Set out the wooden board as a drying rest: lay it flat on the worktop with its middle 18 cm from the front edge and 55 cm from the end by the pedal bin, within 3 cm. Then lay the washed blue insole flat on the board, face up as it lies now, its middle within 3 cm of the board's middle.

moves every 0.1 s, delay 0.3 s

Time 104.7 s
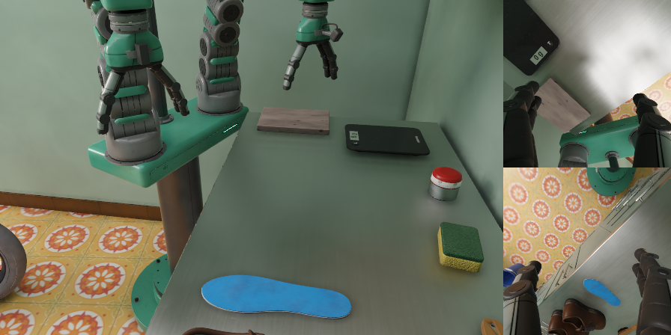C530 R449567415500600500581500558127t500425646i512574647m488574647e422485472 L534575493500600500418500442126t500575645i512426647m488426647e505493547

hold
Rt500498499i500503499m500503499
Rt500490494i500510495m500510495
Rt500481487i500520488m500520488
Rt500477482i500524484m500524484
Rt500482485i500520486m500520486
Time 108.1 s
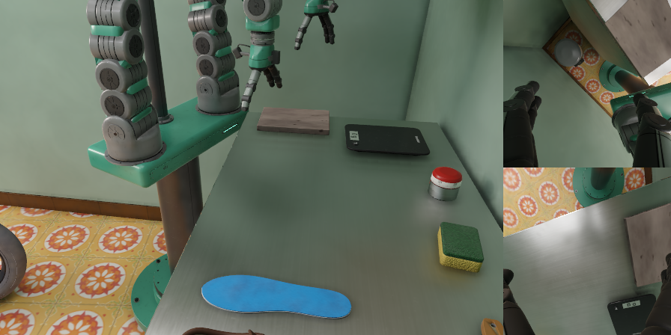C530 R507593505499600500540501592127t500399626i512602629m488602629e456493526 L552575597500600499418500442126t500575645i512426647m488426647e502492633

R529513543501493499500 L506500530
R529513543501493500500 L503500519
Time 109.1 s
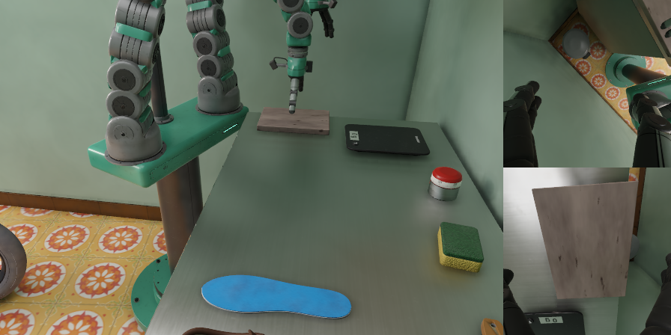C530 R532612543499600499518501598127t500399626i512602629m488602629e479508546 L555575616500600500418500442126t500575645i512426647m488426647e499496644

hold
hold
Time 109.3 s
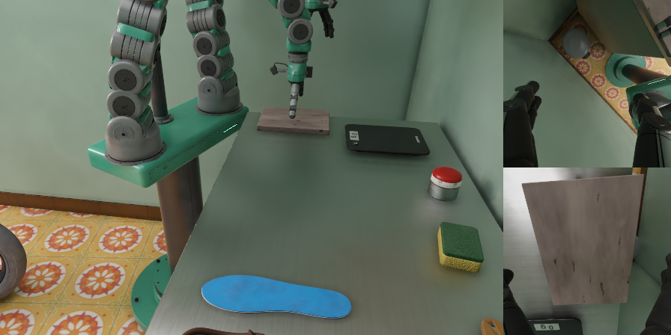C530 R532615543499600499518501598127t500399626i512602629m488602629e480509546 L555575616500600500418500442126t500575645i512426647m488426647e500496644

R500505500t500500501
R500510500t500504504i500497503m500497503e503506502
R501517499t500502502i500498502m500498502e506509502
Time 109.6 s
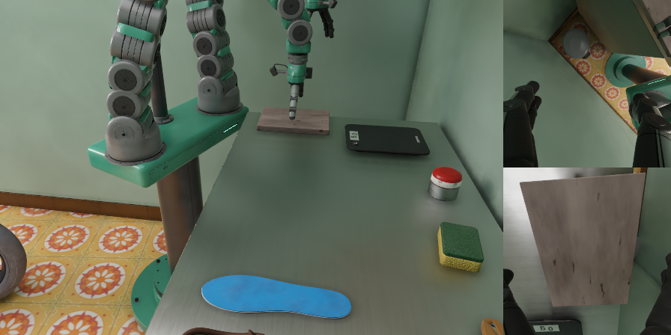C530 R532615543500600500518501598127t500399626i512602629m488602629e480509546 L555575616500600500418500442126t500575645i512426647m488426647e500496644

R501521499t500503502i500497502m500497502e508511501
R500518500t500509506i500492505m500492505e507510501
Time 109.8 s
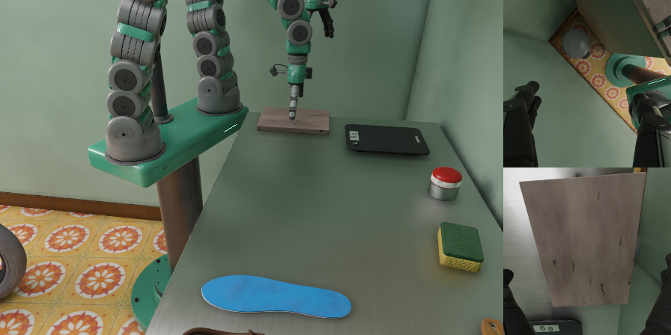C530 R532616543500600500518500598127t500399626i512602629m488602629e481510547 L555575616500600500418500442126t500575645i512426647m488426647e500496644

R500512500t500501500i500500499m500500499e504506501
R500506500t500505504i500498501m500498501e501503500
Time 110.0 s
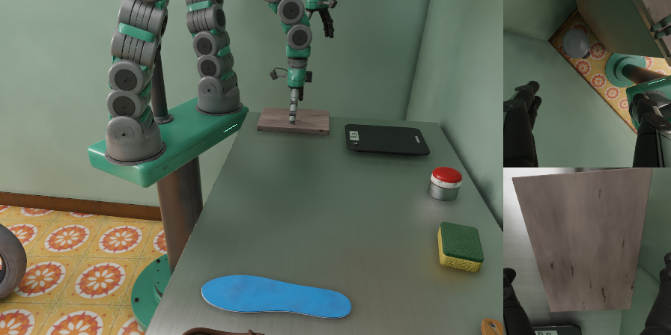C530 R532620542499600500518501598127t500401628i512600630m488600630e483513547 L555575616500600500418500442126t500575645i512426647m488426647e500496644

R500502500t500496498i500502499m500502499e500501500
Re499500500
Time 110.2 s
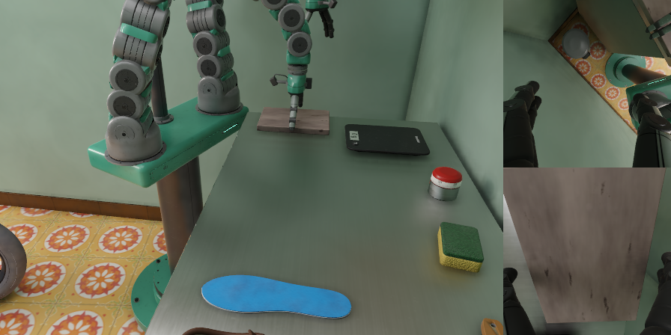C530 R532624542499600500518501598127t500405631i512596633m488596633e484514547 L555575616500600500418500442126t500575645i512426647m488426647e500496644

hold
Rt500503503i500498501m500498501
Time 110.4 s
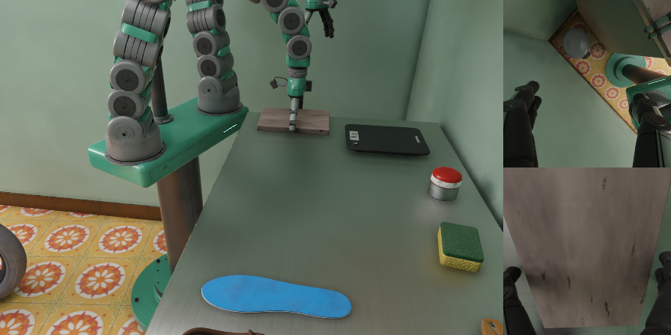C530 R532625542500600500518500598127t500406631i512597632m488597632e484515547 L555575616500600500418500442126t500575645i512426647m488426647e500496644

Rt500510508i500492504m500492504
Rt500514510i500489506m500489506
Rt500514510i500490507m500490507
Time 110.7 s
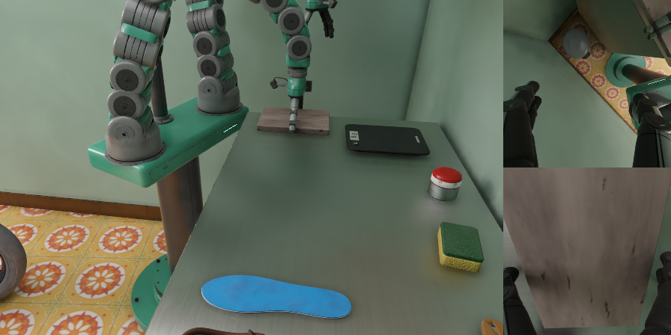C530 R532625542500600500518500598127t500402630i512598632m488598632e484515547 L555575616500600500418500442126t500575645i512426647m488426647e500496644

Rt500501501i500489507m500489507
Rt500505503i500497502m500497502
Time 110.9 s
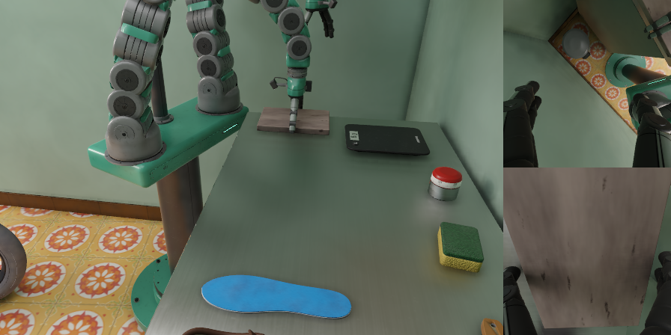C530 R532625542500600500518500598127t500408635i512593635m488593635e484515547 L555575616500600500418500442126t500575645i512426647m488426647e500496644

Rt500515507i500489505m500489505
Rt500528511i500483507m500483507
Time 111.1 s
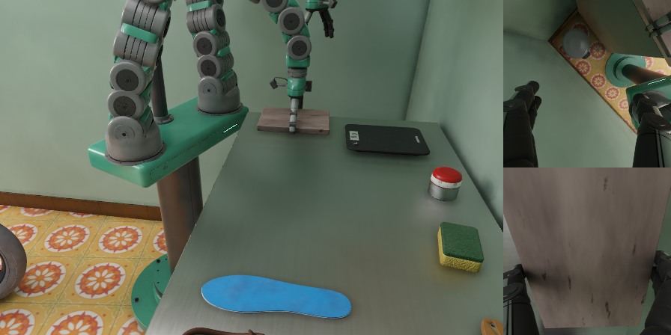C530 R532625542500600499518501598127t500412638i512589637m488589637e484514547 L555575616500600500418500442126t500575645i512426647m488426647e500496644

Rt500531511i500480508m500479508
Rt500531511i500479509m500478509
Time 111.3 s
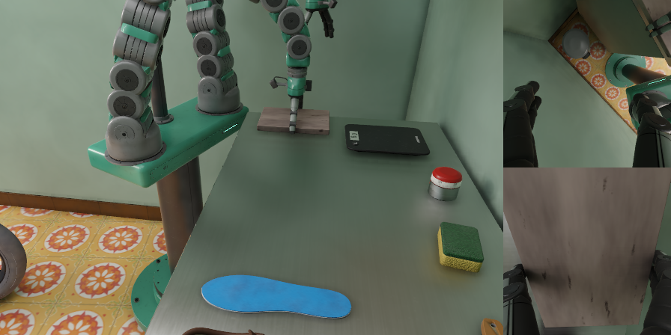C530 R532625542500600500518500598127t500411638i512588638m488588638e484514547 L555575616500600500418500442126t500575645i512426647m488426647e500496644

Ri500478509
hold
hold
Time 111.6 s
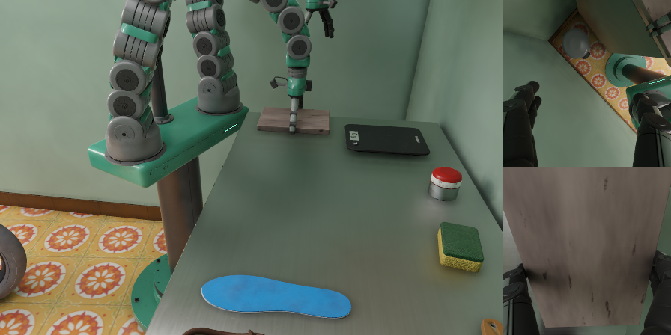C530 R532625542500600499518501598127t500415639i512588638m488588638e484514547 L555575616500600500418500442126t500575645i512426647m488426647e500496644

R500495500
R500487498
R499477490
R498471480
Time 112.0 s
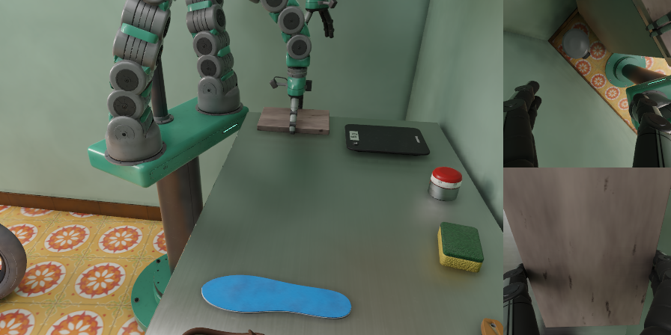C530 R532625542500600499518501598127t500415639i512588638m488588638e484514547 L555575616500600500418500442126t500575645i512426647m488426647e500496644

R496478466
R494490454
